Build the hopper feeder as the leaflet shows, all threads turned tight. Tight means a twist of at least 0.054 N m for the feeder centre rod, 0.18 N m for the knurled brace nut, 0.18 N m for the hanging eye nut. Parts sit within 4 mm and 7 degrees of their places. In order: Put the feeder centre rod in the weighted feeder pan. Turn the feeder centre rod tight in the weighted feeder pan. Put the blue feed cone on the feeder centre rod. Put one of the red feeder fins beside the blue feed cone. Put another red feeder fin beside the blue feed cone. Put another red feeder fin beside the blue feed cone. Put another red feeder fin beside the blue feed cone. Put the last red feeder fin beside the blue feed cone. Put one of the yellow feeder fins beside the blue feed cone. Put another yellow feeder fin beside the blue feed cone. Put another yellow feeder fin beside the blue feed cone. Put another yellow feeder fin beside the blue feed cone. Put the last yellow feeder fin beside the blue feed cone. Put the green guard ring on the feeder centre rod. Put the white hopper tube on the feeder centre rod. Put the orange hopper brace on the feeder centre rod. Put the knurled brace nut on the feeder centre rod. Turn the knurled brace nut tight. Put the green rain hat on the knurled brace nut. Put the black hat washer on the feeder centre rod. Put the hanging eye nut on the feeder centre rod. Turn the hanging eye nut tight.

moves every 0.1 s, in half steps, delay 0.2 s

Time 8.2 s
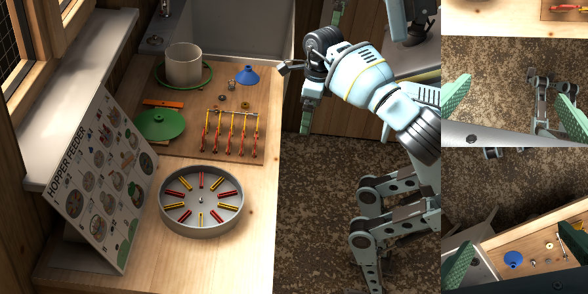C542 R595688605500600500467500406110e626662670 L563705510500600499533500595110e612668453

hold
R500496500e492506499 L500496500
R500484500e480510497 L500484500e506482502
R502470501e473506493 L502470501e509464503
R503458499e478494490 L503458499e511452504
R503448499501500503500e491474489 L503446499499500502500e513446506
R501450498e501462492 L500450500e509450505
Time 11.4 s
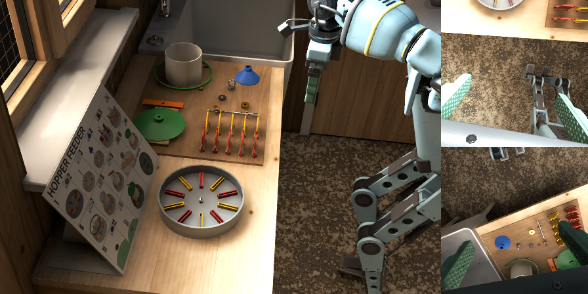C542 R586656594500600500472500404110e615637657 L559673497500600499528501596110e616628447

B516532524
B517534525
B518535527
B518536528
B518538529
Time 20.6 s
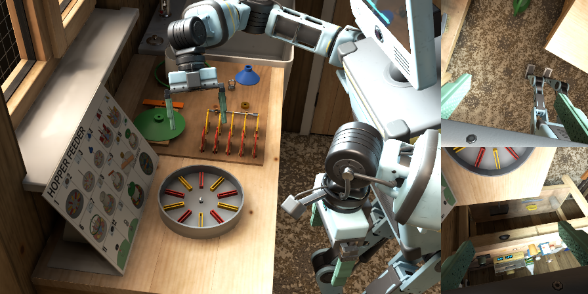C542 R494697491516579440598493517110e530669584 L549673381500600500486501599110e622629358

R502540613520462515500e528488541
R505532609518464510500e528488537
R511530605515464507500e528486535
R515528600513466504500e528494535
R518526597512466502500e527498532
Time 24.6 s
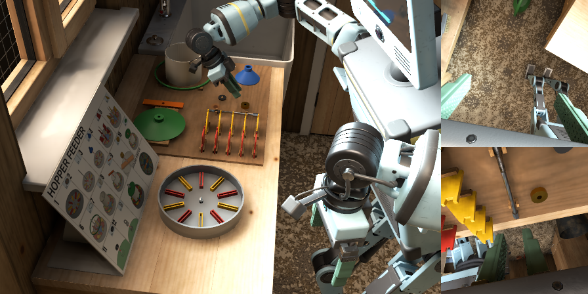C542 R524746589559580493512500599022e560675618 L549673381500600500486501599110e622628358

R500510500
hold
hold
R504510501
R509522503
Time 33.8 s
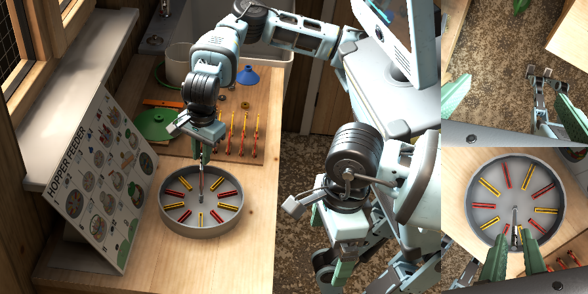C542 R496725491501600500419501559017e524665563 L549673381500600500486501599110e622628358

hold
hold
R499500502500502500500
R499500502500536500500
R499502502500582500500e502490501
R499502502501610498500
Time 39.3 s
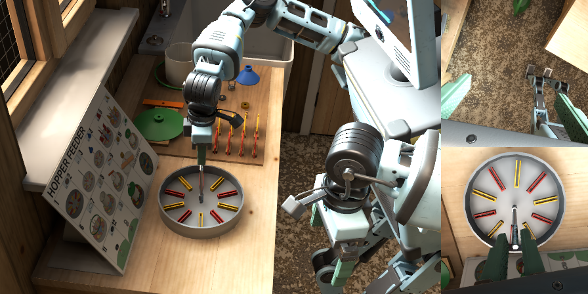C542 R496726492500600500512500401017e527651560 L549673381500600500486501599110e622628358

R500500500499384502500e497516509
R500500500500382500500
R500500500500382500500e495518503
R500504500500384500500
R500500500499384502500e497512503
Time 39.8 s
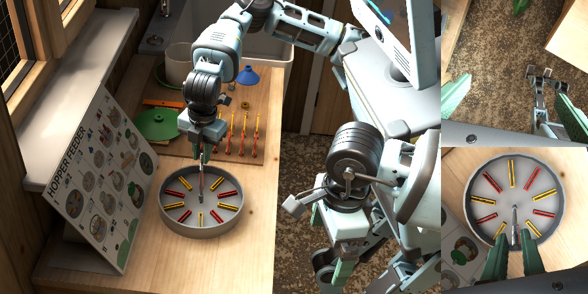C542 R496725492500600500593500464017e526656562 L549672381500600500486501599110e622628358

R500500500499384502500
R500500500499384502500e497510501
R500500500499384502500
R500500500499384502500
R500502500500384500500e497512501
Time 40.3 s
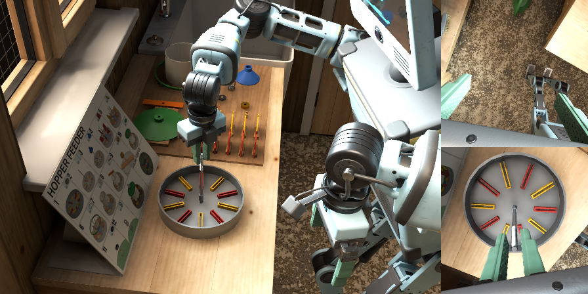C542 R496726492500600500575500566017e525661563 L549673381500600500486500599110e622629358

R500500500502382501500
R501498498499382502500
R500500500499410502483e499506502
R499500502500456500500
R500500500
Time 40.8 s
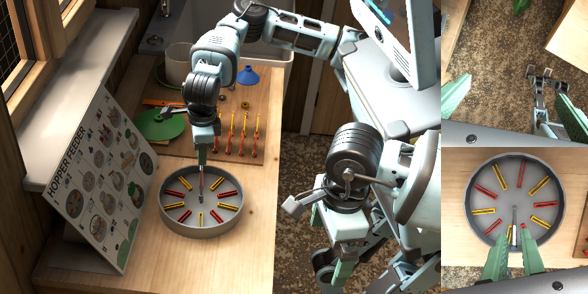C542 R496726492500600500477500597017e524665564 L549673381500600500486500599110e622629358

R499500502500500500500
R499500502500526500500
R499500502500570500500
R499500502500600500500e502490501
R499500502501612498500
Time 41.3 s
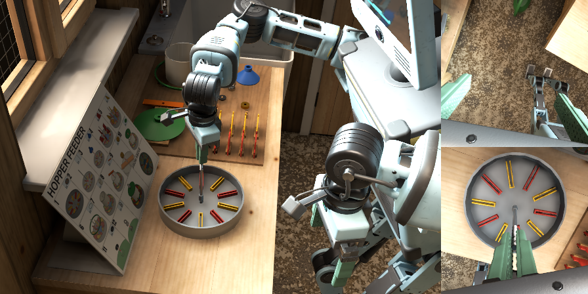C542 R496726491500600500464500593006e524665563 L549673381500600500486501599110e622628358

R499500502501614498500e503488499
R499500502498612499500
R499500502498612499500e504486501
R499500502499614497500
R499500502501614498500e505480497
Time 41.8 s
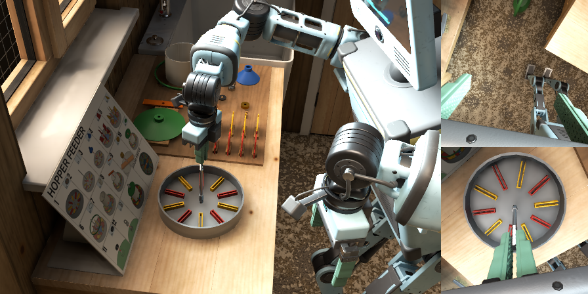C542 R496726491500600500558500581006e525662563 L549673381500600500486500599110e622628358

R499500502500614500500
R499500502500612500500
R499500502500612500500e505482497
R499500502500612500500
R499500502501612498500e506480496
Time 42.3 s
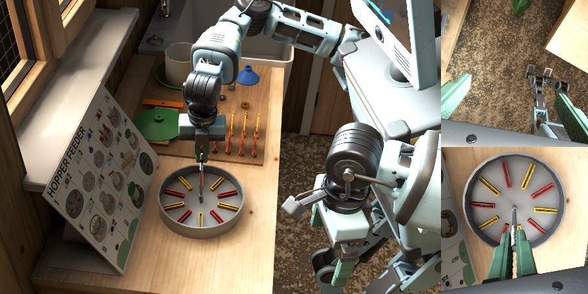C542 R496726491500600500600500491006e526658562 L549673381500600500486500599110e622628358

R499500502501612498500
R499500502501610498500e505480491
R499500502501610498500
R499500502501612498500e506476494
R499500502501612498500
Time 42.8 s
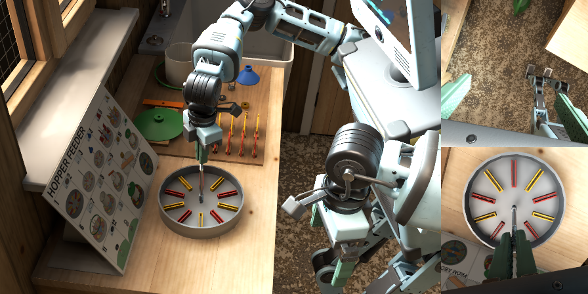C542 R496726491500600500543500410006e527653560 L549673381500600500486500599110e622628358

R499500502501612498500
R499500502501612498500e510476491
R499500502500612500500
R499500502500610500500e509476486
R499500502500610500500
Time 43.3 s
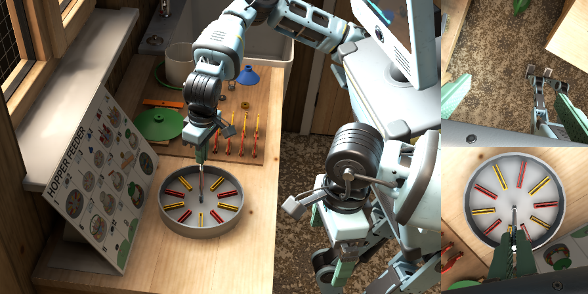C542 R496726491500600500444500417006e529648558 L549673381500600500486501599110e622628358

R499500502501612498500e513472485
R499500502501612498500
R499500502500586500500
R499500502500542500500
hold
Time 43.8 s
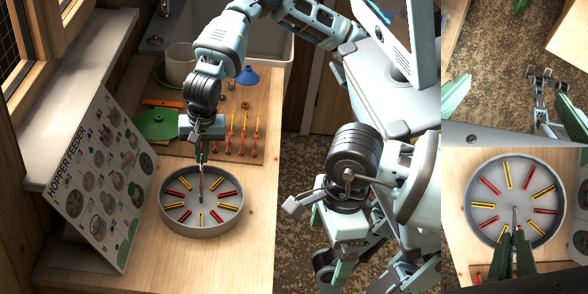C542 R496726491500600500400500506006e531641554 L549673381500600500486500599110e622628358

hold
R499500502500500500511
hold
hold
hold
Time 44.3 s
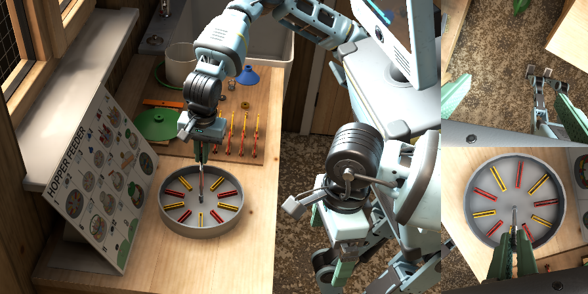C542 R496726492500600500403500525015e532640553 L549673381500600500486500599110e622628358

R501500498500490500500
R501500498500452500500e496508505
R500502500500410500500
R499502502500388500500e488526517
R499500502500386500500
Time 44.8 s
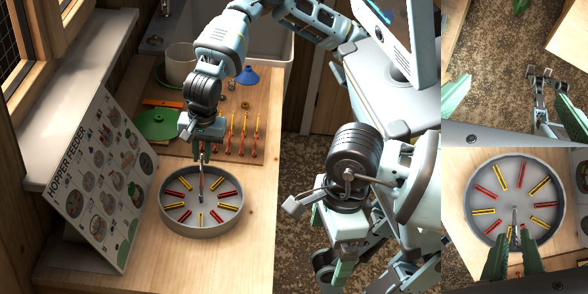C542 R496726492500600500401500510017e531641553 L549673381500600500486500599110e622628358

R500498500499386502500e491522514
R500502500499384502500
R500500500499384502500e492522512
R500500500500386500500
R500500500500386500500e494518506
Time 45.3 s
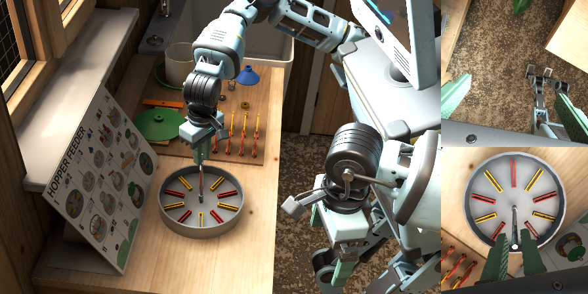C542 R496726492500600500442500419017e529648558 L549673381501600500486501599110e622629358

R500502500500384500500
R500498500499384502500
R500500500501386503500e495520509
R500500500501386503500
R500500500500386500500e497512503
